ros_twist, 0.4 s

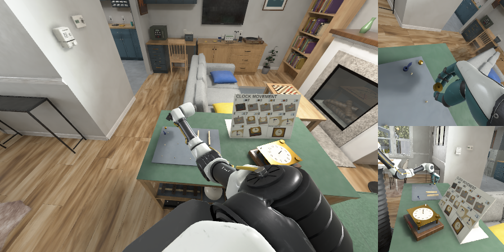R 604 -346 75, 0 -1 -100, 99 -11 0, 17, tips 14 29 124, 24 63 125, 6 60 124, -10 40 59, -21 40 53. Base. Head -35 46. Camera 59 -49 698, 57 -40 -72, -58 -81 0

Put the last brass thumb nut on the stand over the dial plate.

twist: {linear: {x: -0.138, y: -0.142, z: 0.072}, angular: {x: -0.01, y: -0.01, z: 1.62}}
gripper: {position: 0.002}
thumb: {thumb_x: 0.001, thumb_y: 0.007, thumb_z: -0.003}
index: {index_x: 0.000, index_y: -0.006, index_z: -0.003}
middle: {middle_x: 0.000, middle_y: -0.002, middle_z: -0.001}
ring: {ring_x: -0.001, ring_y: 0.003, ring_z: -0.005}
little: {little_x: -0.001, little_y: 0.003, little_z: -0.002}
cmd_vel: {linear: {x: 0.000, y: 0.000}, angular: {z: 0.000}}
head: {pan: 0.00, tilt: 0.00}
